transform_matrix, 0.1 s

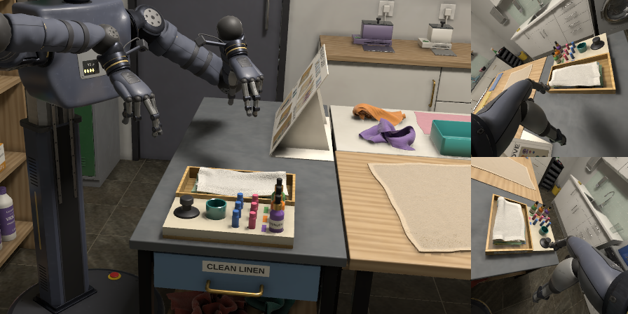R 410 -106 193, 1 2 -100, 100 -5 1, 96, tips 15 -12 123, 24 104 125, 6 106 125, -10 40 66, -21 39 59. L 470 209 185, 3 -3 -100, -93 37 -4, 96, tips 15 12 123, 24 -106 124, 6 -106 126, -10 -40 66, -22 -40 59. Base. Camera 1453 -1061 689, -57 73 -38, 78 63 4
right matrix: 0.050 0.999 0.014 0.410 0.999 -0.050 0.016 -0.106 0.016 0.013 -1.000 0.193; gripper: 0.096; thumb: 0.015 -0.012 0.123; index: 0.024 0.104 0.125; middle: 0.006 0.106 0.125; ring: -0.010 0.040 0.066; little: -0.021 0.039 0.059
left matrix: -0.370 -0.929 0.027 0.470 -0.929 0.369 -0.029 0.209 0.017 -0.035 -0.999 0.185; gripper: 0.096; thumb: 0.015 0.012 0.123; index: 0.024 -0.106 0.124; middle: 0.006 -0.106 0.126; ring: -0.010 -0.040 0.066; little: -0.022 -0.040 0.059
base: 0.000 0.000 0.000

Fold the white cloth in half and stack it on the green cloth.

right matrix: -0.031 1.000 0.000 0.403 0.999 0.031 0.010 -0.122 0.010 0.000 -1.000 0.199; index: 0.024 0.106 0.125; middle: 0.006 0.107 0.125
left matrix: -0.312 -0.950 0.015 0.452 -0.950 0.312 -0.007 0.215 0.002 -0.016 -1.000 0.189; little: -0.021 -0.040 0.059
